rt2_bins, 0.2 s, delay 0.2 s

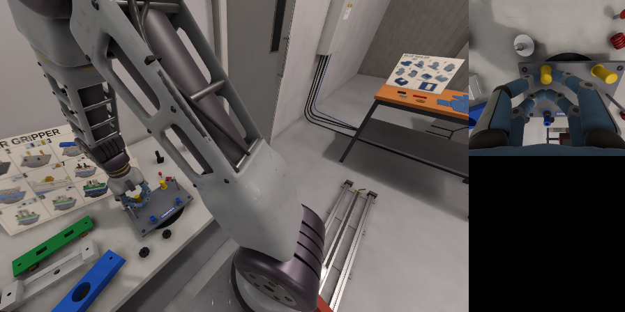R 729 123 64, 0 0 -100, 1 -100 0, 12, tips 18 -15 146, 18 13 146, -18 3 146, -18 -7 146. Base. Camera 258 129 564, 51 -54 -66, -73 -69 0

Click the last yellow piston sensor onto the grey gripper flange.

0 128 128 128 128 128 128 222 128 125 128 128 131 128 128 131 128 128 125 128 128 128 128
